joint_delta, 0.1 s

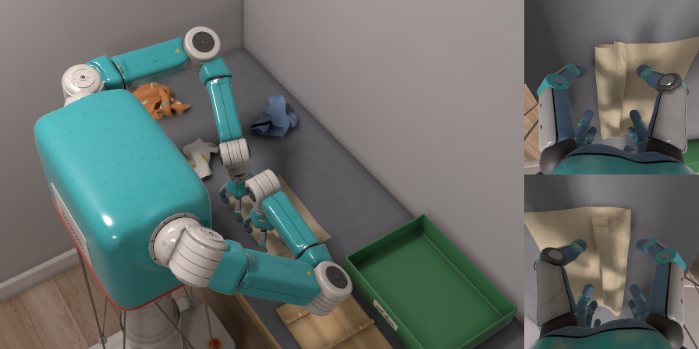R joints 50 34 -64 123 -128 100 135, 332 -110 56, 12 2 -99, -68 73 -7, 90, tips 0 -52 123, 51 0 123, 0 51 123, -51 0 123. L joints 92 21 -101 109 -106 64 156, 335 11 55, 12 -2 -99, 72 69 8, 90, tips 0 52 123, 51 0 123, 0 -52 124, -51 0 123. Torso joints 431. Base. Camera -270 -937 1484, 37 53 -76, 83 -55 2

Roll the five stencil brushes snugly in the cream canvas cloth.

R501499500499502500501499t500502500i500500500m500500500r500500500 L500500500500501500498501t500499500i499500500m500500500r501500500 B500500500
